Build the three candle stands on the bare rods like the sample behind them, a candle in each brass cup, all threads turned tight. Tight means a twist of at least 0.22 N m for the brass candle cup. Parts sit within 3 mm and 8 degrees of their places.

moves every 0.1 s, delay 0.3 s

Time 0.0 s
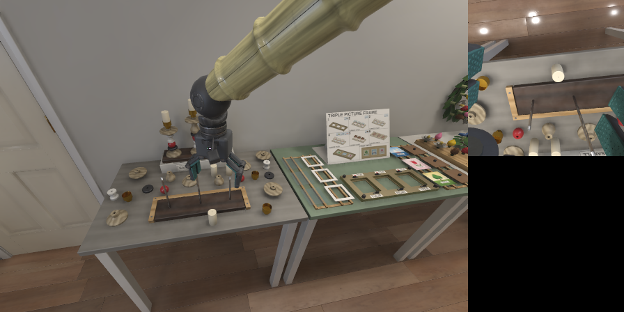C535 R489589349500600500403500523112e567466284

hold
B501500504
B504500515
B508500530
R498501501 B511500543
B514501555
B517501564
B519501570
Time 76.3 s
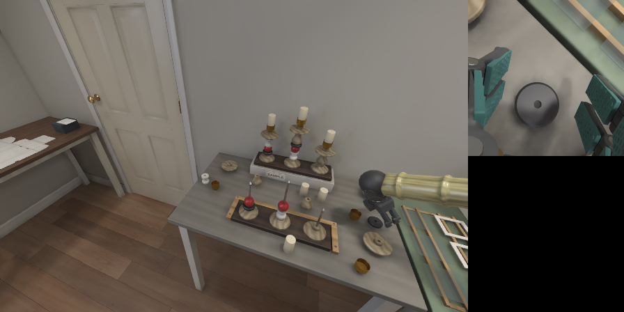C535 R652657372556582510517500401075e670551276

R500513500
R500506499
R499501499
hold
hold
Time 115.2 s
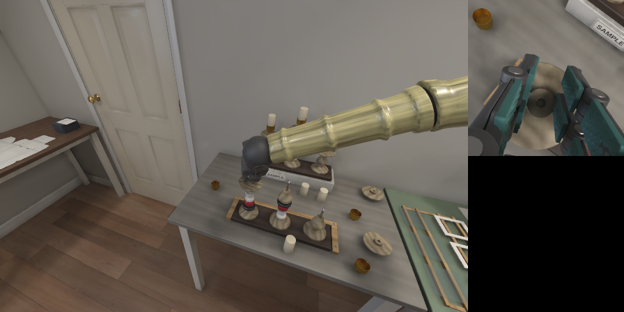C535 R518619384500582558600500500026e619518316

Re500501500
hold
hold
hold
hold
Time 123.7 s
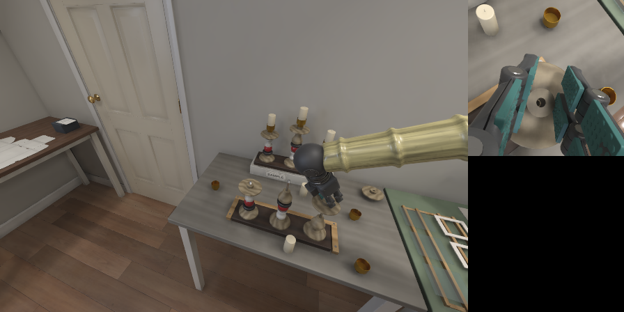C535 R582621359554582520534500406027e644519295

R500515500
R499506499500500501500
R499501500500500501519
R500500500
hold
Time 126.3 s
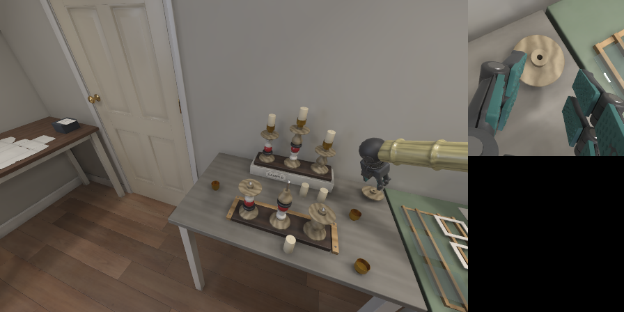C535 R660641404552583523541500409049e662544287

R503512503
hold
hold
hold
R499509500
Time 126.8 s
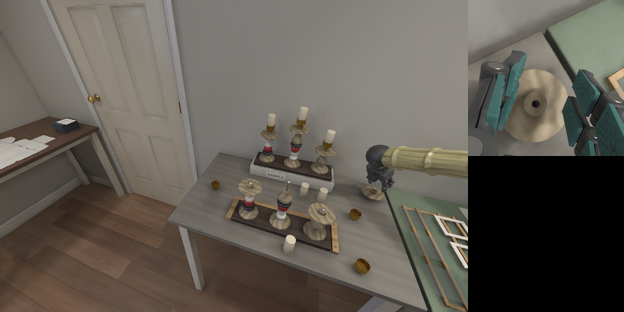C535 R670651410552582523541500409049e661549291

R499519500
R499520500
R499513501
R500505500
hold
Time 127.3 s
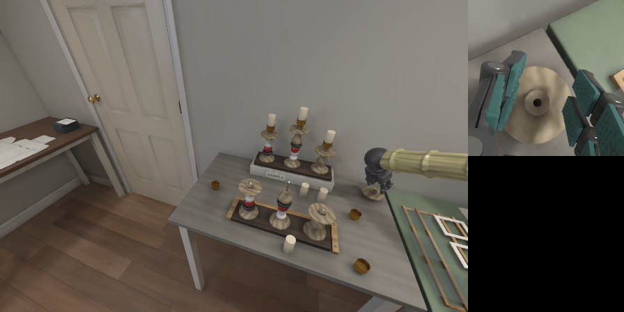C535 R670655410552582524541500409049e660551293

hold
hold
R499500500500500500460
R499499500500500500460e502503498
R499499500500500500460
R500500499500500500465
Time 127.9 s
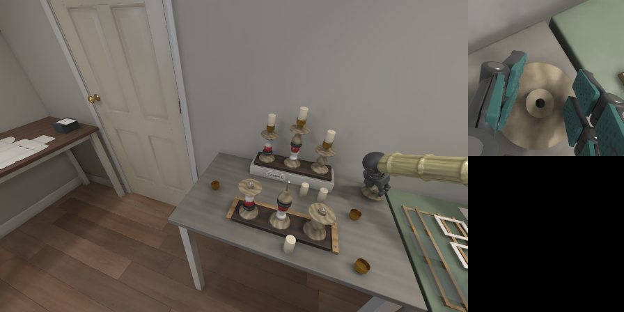C535 R670659410552582524541500409049e660552294

R499500500
hold
R498498500
R494488498
R487475496
R472464492e500480492
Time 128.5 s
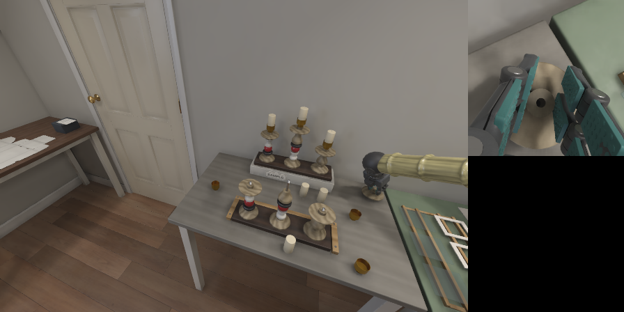C535 R670659410552582524541500409027e660553294

R459461488e499478492
R452463486e496476494
R450465486e494476496
R447467485499499500500e492477499
R447468485e491478500
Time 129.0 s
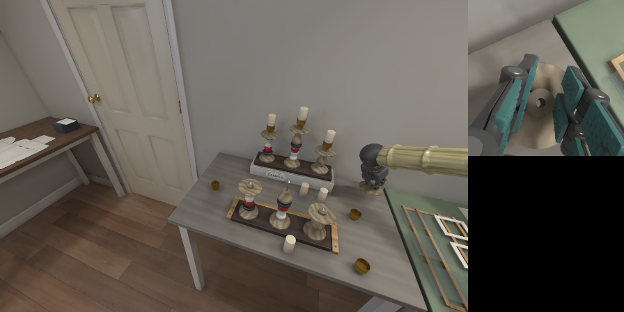C535 R657644406552582524542500409027e660542290

R446470484499498500500e490479501
R446470484e488478502
R447471485500498501500e487478503
R445471485500497501500e485478505
R445471484499497500500e484479506
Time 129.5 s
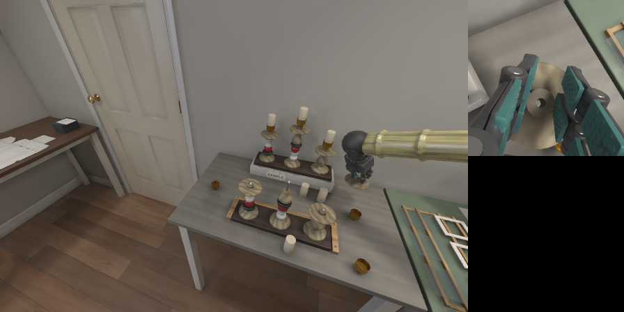C535 R632628398552582525544500410027e656533289

R446472484499498500500e482479508
R446472485499498500500e480479509
R445472485500498500500e477478510
R445472484e475478510
R446472484e473478511
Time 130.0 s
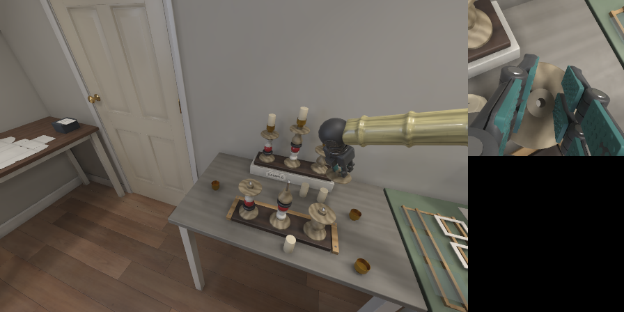C535 R603613390551582528548500412027e648521291

R449474485e473480511
R454478487e474482510
R465483491e480487507
R477489494
R489495497
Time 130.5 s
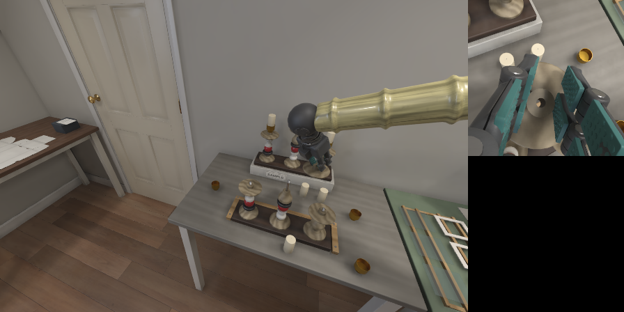C535 R575598382550581529550500413027e635509297

hold
hold
R486500492
R472501484
R467501482e483494510
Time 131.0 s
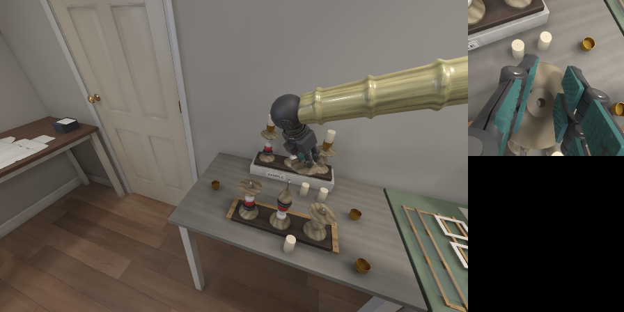C535 R564593379550582529549500413027e629505299

R471502485
R483505490499500501500
R493508496
R498510499
R500514500
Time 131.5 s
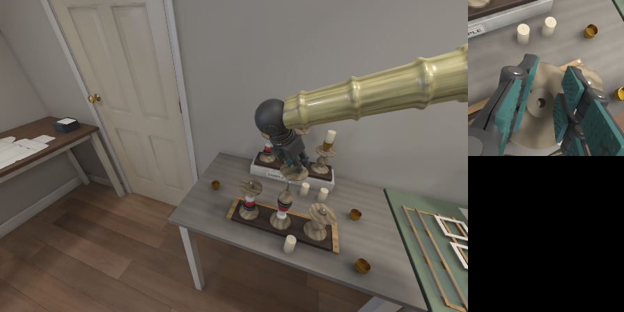C535 R553593372550581529550500413027e622502302

R500522500e500511510
R500529500e499515513
R500526500e499512511
R499516499e499507506
R499505499e500503503
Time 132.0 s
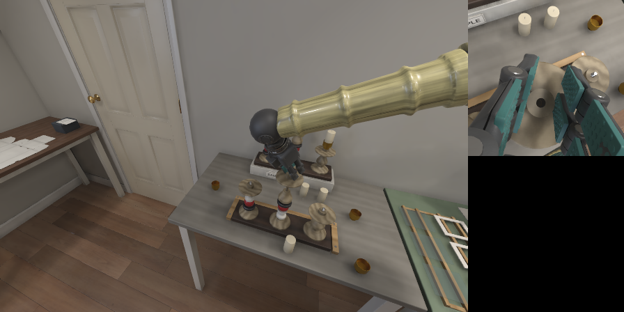C535 R551601371550582528550500413027e620505306

R499501500500500500519
hold
hold
hold
hold
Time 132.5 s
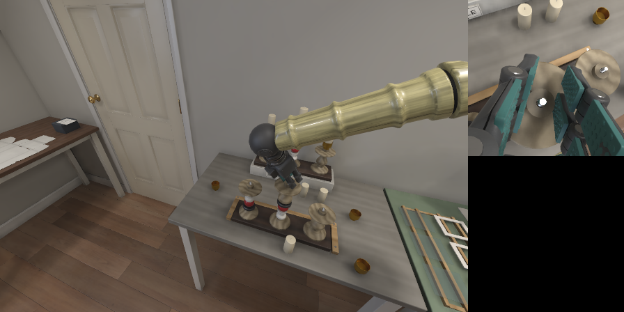C535 R551609371550582528550500413032e619509309

hold
R506491500
R514483501
R531488502e525499479
R546500504500499500500e537509476
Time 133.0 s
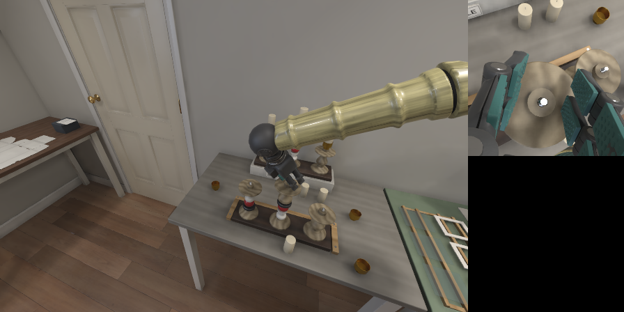C535 R552608371550582528550500413046e620508308

R555514505499495502500e546518473
R556522506497491505508e552525469
R555527505494486507500e557533463
R555530504492481509514e557538457
R553532504491477510500e553540455
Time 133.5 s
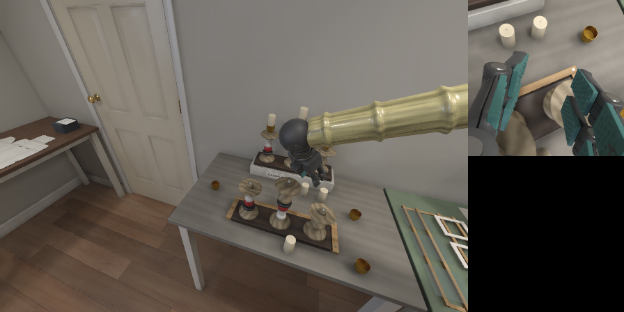C535 R572608373546584529554500416046e635511298

R551534504489475511500e545540459
R550535504487474510500e536539466
R549536504486474509500e526536476
R548538503486475507500e517531487
R546539503486476505500e511528496
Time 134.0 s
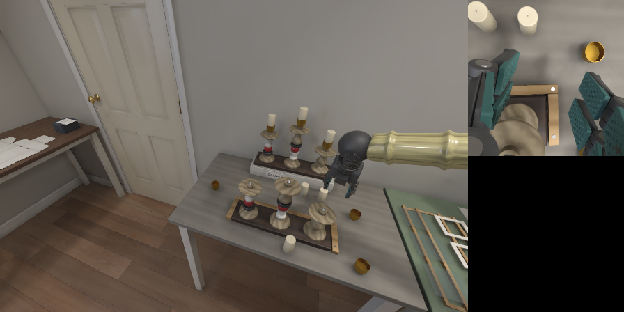C535 R603627376516596524585499447062e666535274

R541539503488479503500e506525504
R534537503490484502500e502521508
R522529502494489501500
R511521501496493500500
R504510500
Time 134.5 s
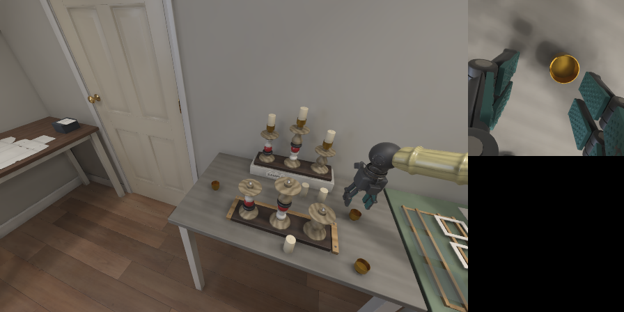C535 R627648377500600503599501484062e672550272

hold
hold
R498499500
hold
hold
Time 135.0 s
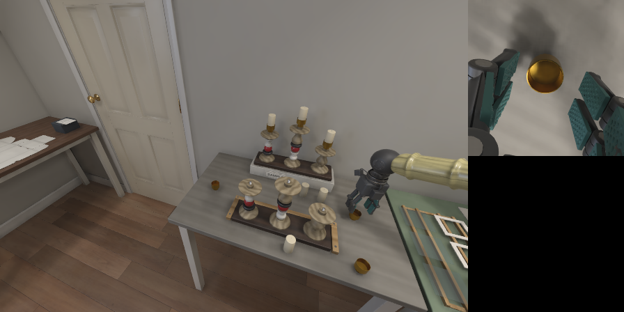C535 R630654378500600500600500491062e671552274

R499508500
R500516499
R500521499
R499519500
R499513500e500509504
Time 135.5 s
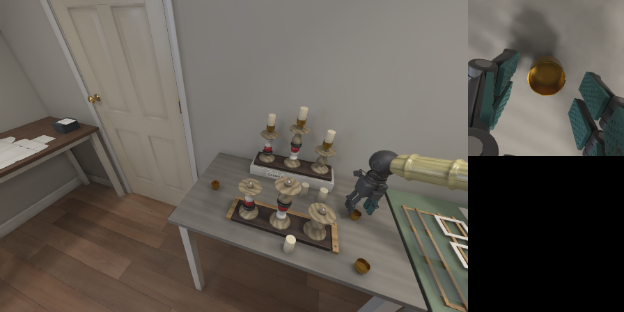C535 R630658378500600500600500490062e671553275

R499507500
hold
hold
hold
R500500500500500500460
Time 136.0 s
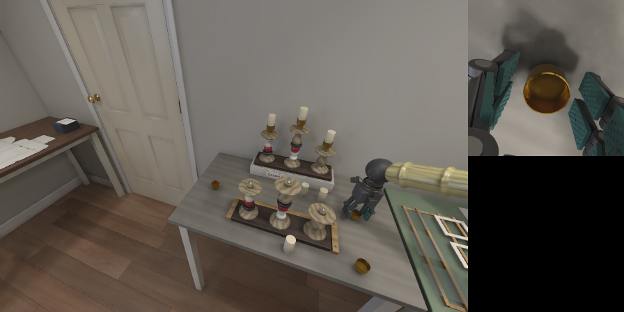C535 R630664377500600500600500490062e671556277

R500500500500500500460
R499500500500500500460
R499499500500500500460
hold
hold
R499492499
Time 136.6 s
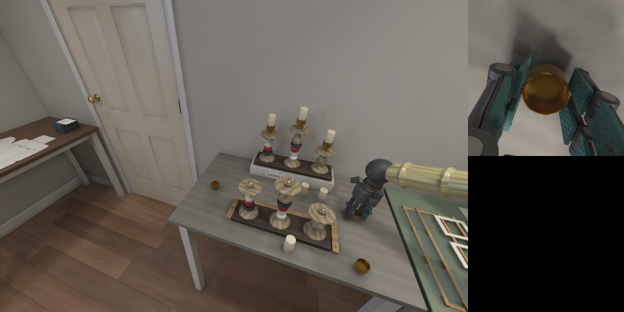C535 R630664377500600500600500490040e671556277

R498479499
R492464496500499499500
R483451492500498499500e501480488
R474448488500497500500e501480487
R466452484e500481489
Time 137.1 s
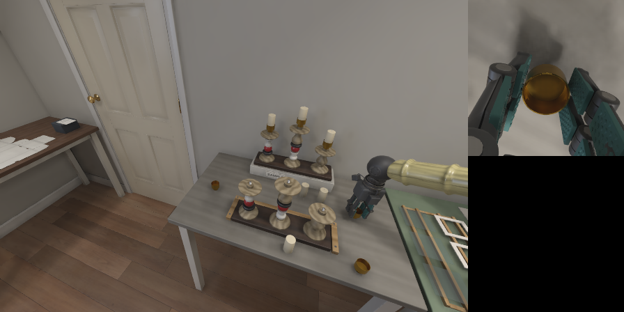C535 R629659377500600500600500490040e671554276

R459458480499498500500e498482493
R454463478499497500500
R451469477499497500500
R449473476499497500500
R450479475e493486505
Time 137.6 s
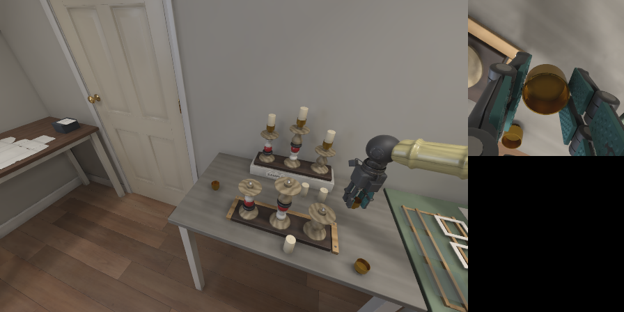C535 R613634369501600500600500495040e671544270

R452483477500498501500e492487507
R460489481e492489508
R471492487
R483496492
R493498497
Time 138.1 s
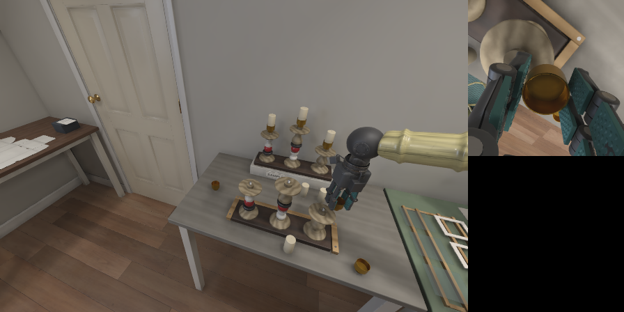C535 R588622357501600501600499499040e667534272

hold
R500500500
R499500500500499500500
hold
hold
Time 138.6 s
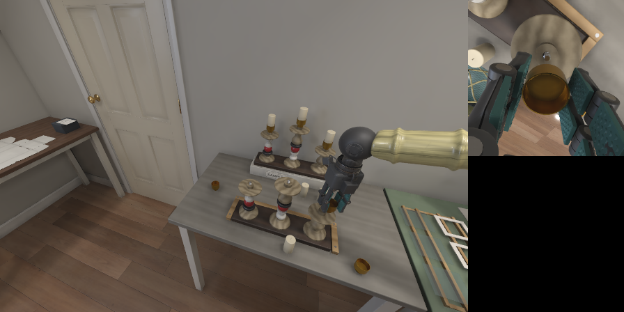C535 R582621354500600500600500499040e665532274

R498501507
R497502513
R497504512
R498505506
R499505502
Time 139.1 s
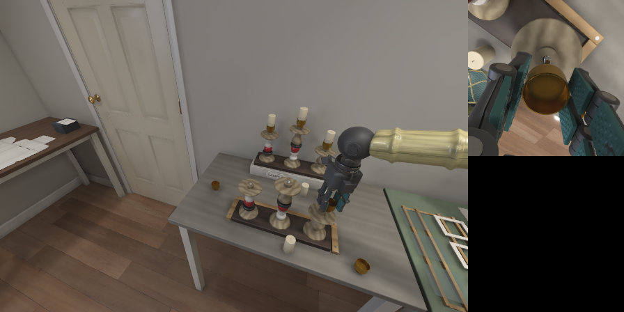C535 R581622357500600500600500500040e664532276

R500506500
R499507500
R499506500
hold
hold
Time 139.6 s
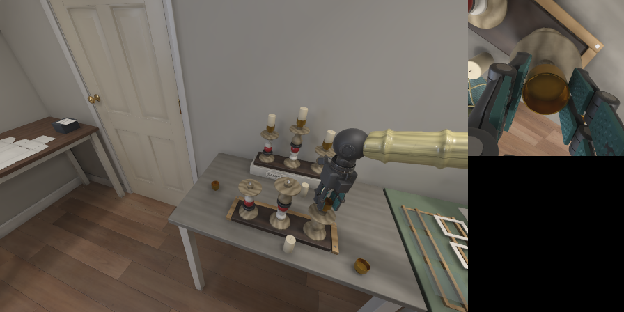C535 R581625358500600500600500500040e663532278

hold
hold
R499501499
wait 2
R499501499500522500500e499501501
R500501499500544500500
R500501499500552500500
R499501499500552500500e495489500
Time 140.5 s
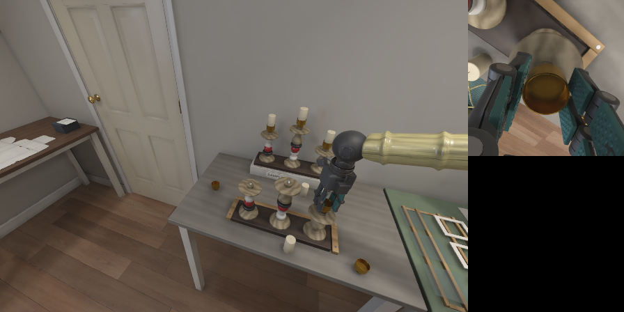C535 R581626358500600500599500488040e663532279

R499501499500553501500
R499501499500553501500e495490500
R499501499500552500500
R499501499500552500500e494489500
R499501499500553500500
